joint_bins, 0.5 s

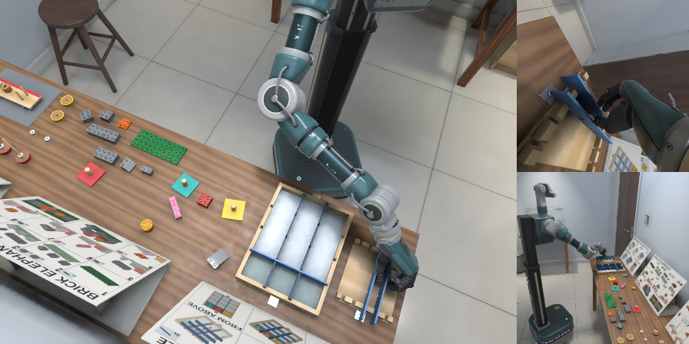R joints 46 23 -63 70 30 -35 -21, 689 -52 31, 50 -27 -82, 49 87 1, 15, tips 15 32 125, 24 62 125, 6 62 125, -10 40 66, -21 39 59. Torso joints 738. Base. Camera 816 -410 901, -46 7 -89, 9 100 3

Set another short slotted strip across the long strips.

128 128 128 128 128 128 128 8 128 134 128 128 123 128 128 124 128 128 128 128 128 128 128 128 128 128 128
